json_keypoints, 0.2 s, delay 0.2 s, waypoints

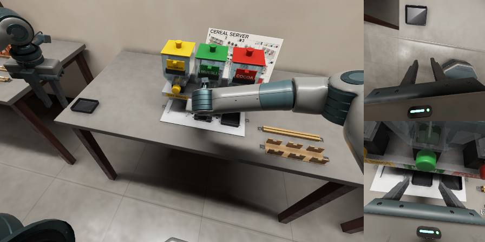R 685 55 68, 60 0 -80, 0 -100 0, 100. L 471 567 206, -1 11 -99, 30 -95 -11, 43. Base. Camera 131 23 633, 64 16 -75, 24 -97 0
{"right": {"points": [612.9, 55.0, 164.1, 685.0, 115.1, 68.2, 685.0, -5.2, 68.2]}, "left": {"points": [472.1, 553.9, 325.6, 480.4, 537.5, 202.9, 461.7, 596.9, 209.7]}, "base": [0.0, 0.0, 0.000]}

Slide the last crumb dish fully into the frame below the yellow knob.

{"right": {"points": [582.4, -104.4, 211.4, 622.4, -45.1, 97.9, 621.7, -165.3, 98.5]}, "left": {"points": [596.9, 554.7, 223.6, 655.8, 585.6, 103.6, 533.6, 631.4, 129.1]}, "base": [0.6, -0.2, 0.000]}
